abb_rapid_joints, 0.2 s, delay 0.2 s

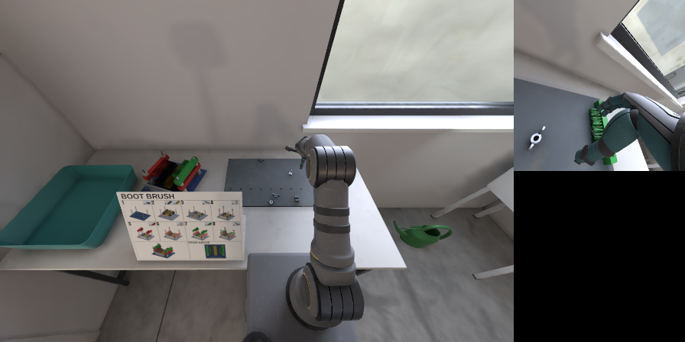R joints -2 42 -8 88 -41 26 72, 608 -89 113, 0 0 -100, 76 -65 0, 70, tips 13 -2 105, 20 81 106, 5 80 105. Torso joints 581. Base. Head 0 50. Camera 17 159 749, 64 0 -77, 0 -100 0
MoveAbsJ [-1.9,42.4,-7.7,87.7,-41.0,25.7,72.0], vmax, fine, tool0;
g_MoveTo 69.7;
Set_thumb [12.5,-1.9,104.6];
Set_index [19.9,80.5,105.5];
Set_middle [5.4,80.3,105.3];
Set_torso [581.1];
Set_base [0.0,0.0,0.0];
Set_head [0.0,49.9];

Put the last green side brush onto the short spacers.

MoveAbsJ [-2.8,55.7,-13.0,69.6,-33.6,42.7,86.2], vmax, fine, tool0;
g_MoveTo 69.3;
Set_thumb [12.7,-1.8,104.6];
Set_index [19.9,80.7,105.5];
Set_middle [5.3,79.9,105.3];
